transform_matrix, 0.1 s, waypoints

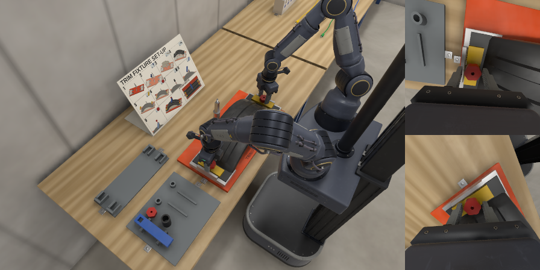R 378 -105 71, 0 0 -100, -86 51 0, 47. L 380 347 71, 0 0 -100, 8 -100 0, 47. Base. Camera 66 834 1046, 35 -48 -80, -81 -58 -1
right matrix: -0.512 -0.859 -0.003 0.378 -0.859 0.512 -0.002 -0.105 0.003 0.002 -1.000 0.071; gripper: 0.047
left matrix: 0.997 0.081 0.001 0.380 0.081 -0.997 -0.001 0.347 0.001 0.001 -1.000 0.071; gripper: 0.047
base: 0.000 0.000 0.000

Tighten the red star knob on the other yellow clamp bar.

right matrix: -0.248 -0.969 -0.005 0.378 -0.969 0.248 -0.002 -0.105 0.004 0.004 -1.000 0.070; gripper: 0.048
left matrix: 0.932 0.363 0.000 0.380 0.363 -0.932 -0.001 0.346 -0.001 0.001 -1.000 0.071
